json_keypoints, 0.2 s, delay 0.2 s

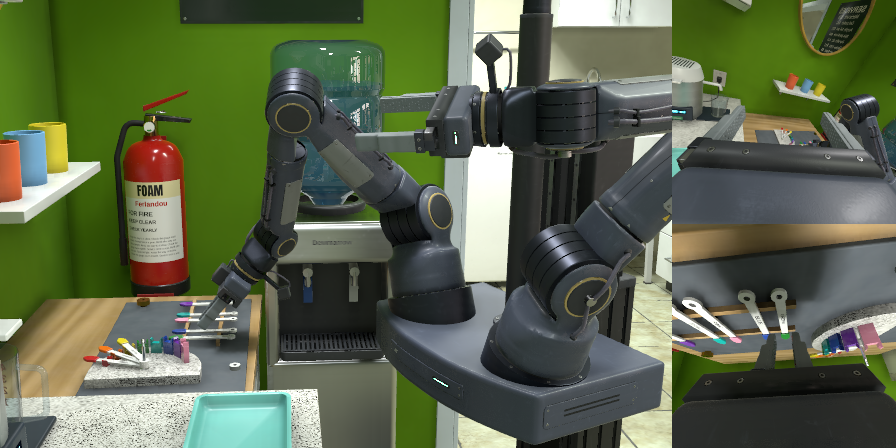R 422 -406 58, 59 -25 -77, 38 92 0, 22. L 356 160 500, 69 -72 -7, -67 -68 29, 110. Base. Camera 834 986 600, -44 -87 -24, -89 45 0
{"right": {"points": [350.6, -375.8, 149.6, 413.7, -425.1, 57.9, 429.7, -386.6, 57.7]}, "left": {"points": [273.0, 246.3, 507.9, 312.3, 116.0, 518.4, 399.9, 204.2, 480.6]}, "base": [0.0, 0.0, 0.000]}

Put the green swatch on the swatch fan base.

{"right": {"points": [350.9, -375.3, 142.7, 414.0, -424.5, 50.8, 430.0, -386.0, 50.7]}, "left": {"points": [272.9, 246.2, 507.9, 312.0, 115.9, 518.4, 399.8, 204.1, 480.8]}, "base": [0.2, -0.1, 0.000]}
